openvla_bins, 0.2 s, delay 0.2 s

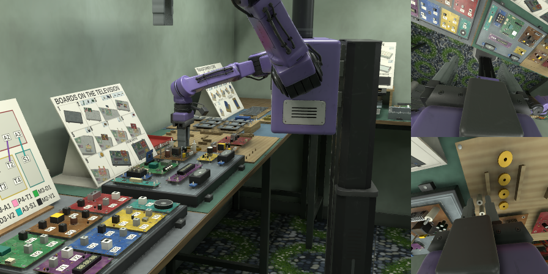R -81 26 1932, -1 98 21, 33 -20 92, 27. L -106 -294 1309, -1 98 21, 13 -21 97, 94. Base. Camera 1275, 1 -98 -21

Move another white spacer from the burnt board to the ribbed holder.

124 103 112 128 128 128 72 128 128 128 128 128 128 255 128 128 128
